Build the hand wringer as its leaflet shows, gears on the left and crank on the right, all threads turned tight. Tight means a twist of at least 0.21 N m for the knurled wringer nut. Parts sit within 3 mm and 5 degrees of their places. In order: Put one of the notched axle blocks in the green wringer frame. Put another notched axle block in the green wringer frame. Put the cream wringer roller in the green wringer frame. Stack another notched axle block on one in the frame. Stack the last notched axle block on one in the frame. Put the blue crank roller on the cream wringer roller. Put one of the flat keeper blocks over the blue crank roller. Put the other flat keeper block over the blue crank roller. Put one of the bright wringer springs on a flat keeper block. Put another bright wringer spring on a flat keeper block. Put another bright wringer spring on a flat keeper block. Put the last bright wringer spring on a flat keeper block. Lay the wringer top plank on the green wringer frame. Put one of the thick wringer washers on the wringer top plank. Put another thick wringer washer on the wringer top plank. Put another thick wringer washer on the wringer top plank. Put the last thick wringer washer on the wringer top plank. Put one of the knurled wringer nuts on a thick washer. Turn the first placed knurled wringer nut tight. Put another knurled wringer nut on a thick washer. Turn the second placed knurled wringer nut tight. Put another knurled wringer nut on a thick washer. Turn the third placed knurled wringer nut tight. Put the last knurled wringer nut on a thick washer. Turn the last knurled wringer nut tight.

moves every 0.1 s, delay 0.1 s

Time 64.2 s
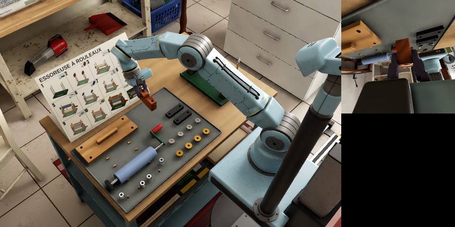C551 R473762485529589464580498560025e522688466

R543475514504517501500
R545479514504518502500
R546481514504518502500
R546482515503519501500
R545482515502519501500
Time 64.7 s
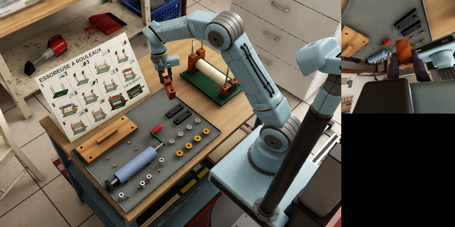C551 R497750492514592464595498531025e543665465

R546482515502519501500
R545482514501518502500
R546482515500519502500
R546482515500519501500
R545482514499518501500
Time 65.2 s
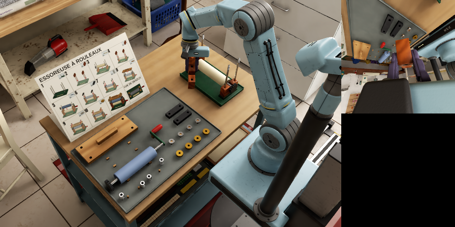C551 R522740500497593464600501494025e562652461

R545482514499519502500
R545483514498519502500
R545482514497518502500
R545482515497518502500
R546482515496519502500
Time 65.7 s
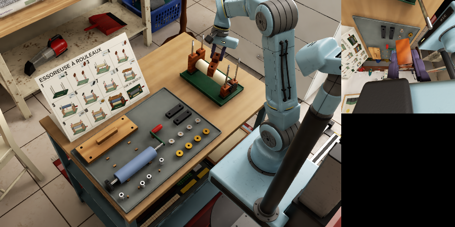C551 R547730508481592465591504459025e577646457

R546483514495518502500
R545486515495517502500
R541493514495516501500
R536501512495515501500
R526508508496511501500
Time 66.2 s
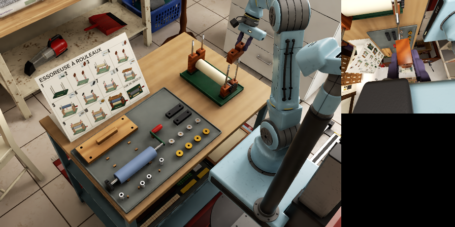C551 R571724515466588466573501431025e586645458

R514513504498505501500
R505512502499502500500
R501506501
R501502500
hold
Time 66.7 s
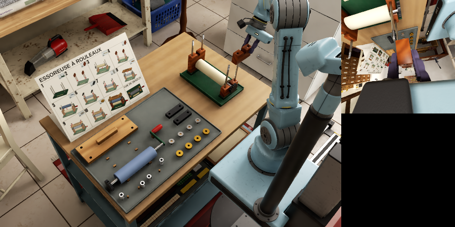C551 R577728517463586466567500426025e587646462

R500500500
hold
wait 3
R494503501
R489507502
R486508503
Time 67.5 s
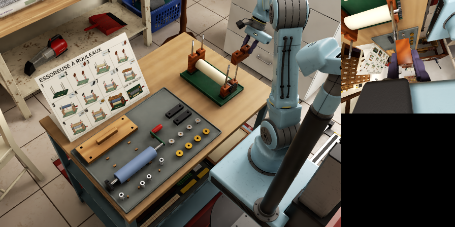C551 R575729517463587466567500426025e587646463

R487507503
R492507502
R497507500
R500506499
R500507500
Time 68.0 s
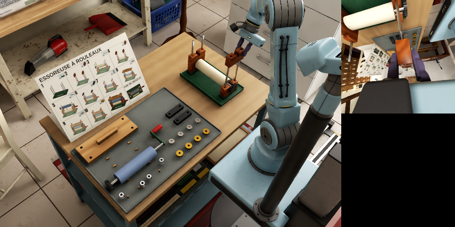C551 R571734518463587466567500426025e585648465

R500514500
R500522500
R500528500
R500533500
R500534500
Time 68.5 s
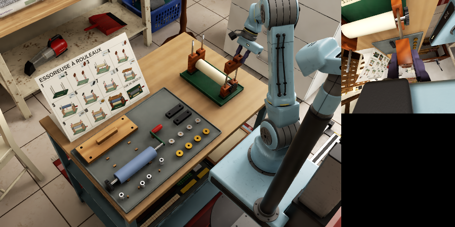C551 R571745518463587466567500426025e583650470

R501535500
R501534500
R500532500
R500524500
R500517499
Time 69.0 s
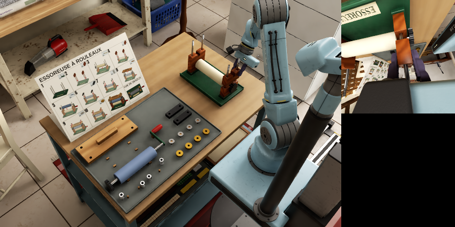C551 R571763518463586466567500426025e580658481

R500510499
R500505500
hold
hold
hold
R500501500500500500510
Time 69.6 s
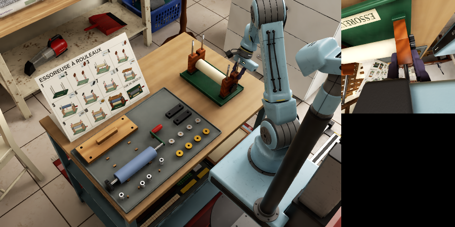C551 R571767518463586466567500426025e579660484

hold
hold
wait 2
R499499501
R498492502
R499480501
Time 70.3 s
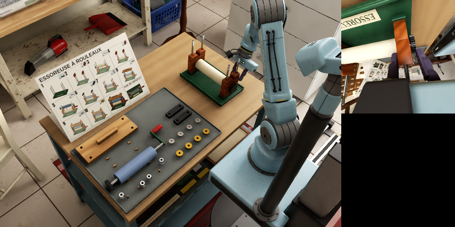C551 R571767519463586466567500426036e579660484

R500466500
R499455499
R496451497
R491452492
R484462485500499500500
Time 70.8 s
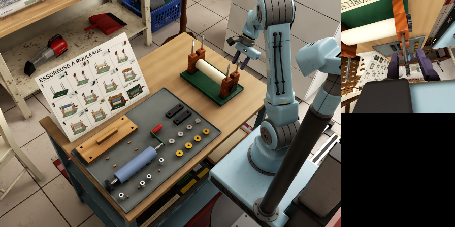C551 R570748518463587466567500426036e582652472

R475473477501499499500
R468488470
R464500466501500499500
R462509465501500499521
R461512464501500499500
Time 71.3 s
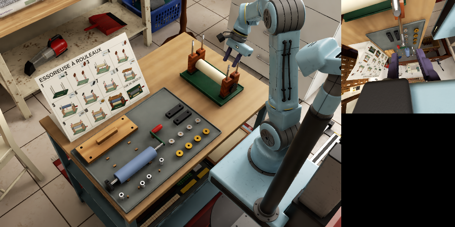C551 R556736505465588468568500426036e582644455

R462513464501500499500
R463513465501499499500
R463513465501499499500
R462513466501500499500
R463513466501500499500
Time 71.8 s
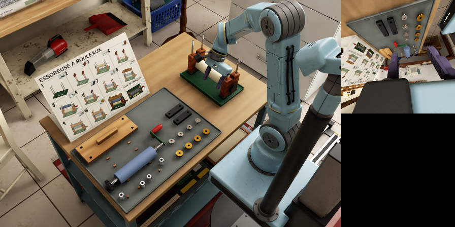C551 R534744486467589469568500427057e578643447

R463514465501500498500
R463513465
R462513464501500499500
R463513465502499499500
R463513465502499499500
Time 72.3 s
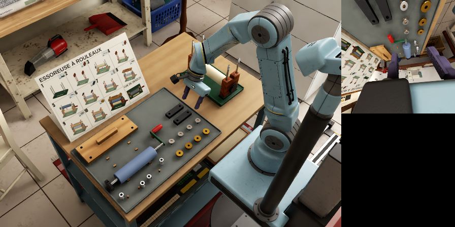C551 R514751466469591471568500427057e569644443

R462514465501500499500
R463513466501500499500
R463513466501500499500
R462513465501500499500
R463513465501499499500
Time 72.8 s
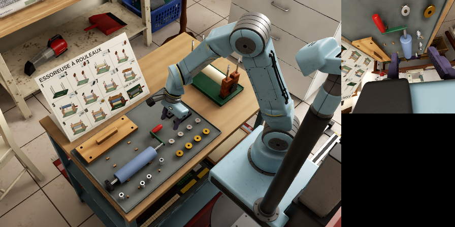C551 R493759447472592474568500427057e554649438

R463513465501499499500
R462514465501500499500
R463513466501500499500
R469511471501500499500
R477508479
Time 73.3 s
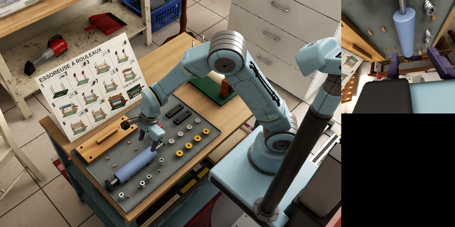C551 R472766428475594475569500428057e538657428

R485505487
R492502493
R497501497
R499500499
hold
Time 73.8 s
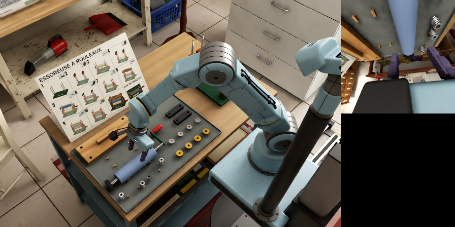C551 R465769421475594476569500427057e533661423

hold
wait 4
R500510500
R500520500
R500526501
R500527500
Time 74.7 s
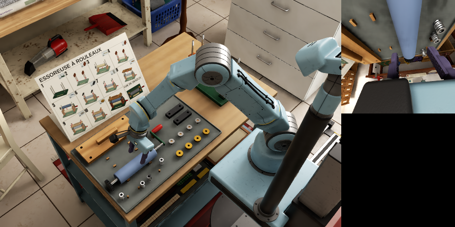C551 R465774421475594476569500428057e531663424

R500525500
R500523500
R501518500
R501514499
R501508499501500500500
